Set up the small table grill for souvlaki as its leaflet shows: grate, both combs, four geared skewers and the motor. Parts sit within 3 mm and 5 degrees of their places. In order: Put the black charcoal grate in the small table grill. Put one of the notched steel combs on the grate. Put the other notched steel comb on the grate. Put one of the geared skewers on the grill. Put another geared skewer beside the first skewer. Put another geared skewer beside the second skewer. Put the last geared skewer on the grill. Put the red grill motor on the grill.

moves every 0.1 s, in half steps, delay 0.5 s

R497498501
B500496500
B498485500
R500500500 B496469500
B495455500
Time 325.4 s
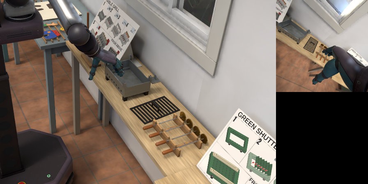C537 R482711563500600500587500548096t515488623i521606624m504606625r487607622l472604602e411606596

B494446500
B494443500
B494444500
B495450499
B495461499
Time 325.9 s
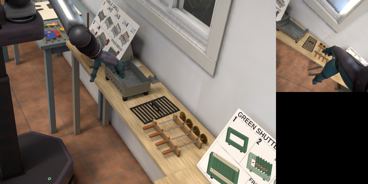C537 R486710554500600500588500548096t515488623i521606624m504606625r487607622l472604602e415606586

B497475500
hold
hold
hold
hold
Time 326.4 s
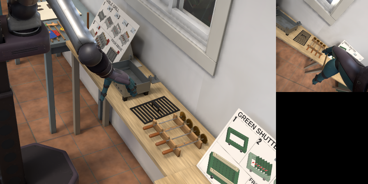C537 R497711527500600500588500548096t515488623i521606624m504606625r487607622l472604602e425606562

hold
hold
hold
hold
hold
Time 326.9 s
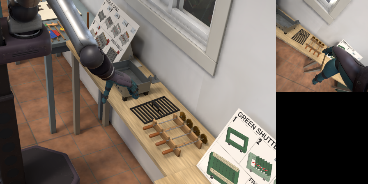C537 R497711526500600500588500548096t515488623i521606624m504606625r487607622l472604602e426606560

Rr500498500
Ri501500500m501500500r500475500l501490505
Ri502500500m502500500r501445484l504460505
Ri502500500r502442458l507438483
Rr502464448l506450456
